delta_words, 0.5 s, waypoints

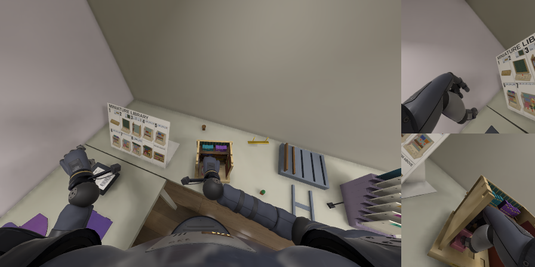R 26 650 285, -6 97 25, 9 -24 97, 9, tips 15 30 124, 15 65 125, 7 44 66, -10 41 59, -22 41 53. L -477 502 276, -45 71 54, 45 71 -55, 28, tips 14 -18 124, 15 -76 126, 6 -44 74, -10 -40 66, -21 -39 60. Base. Head 0 52. Camera 722, 0 79 61, 100 0 0

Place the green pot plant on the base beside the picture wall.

R up 7 near 4 open 4t500497500i500502500m499500505r500500505l501498506 L right 1 away 1 tipaway 0 close 1t500500500i500500500m500500500r500500500l500499499 B500500500 E503499
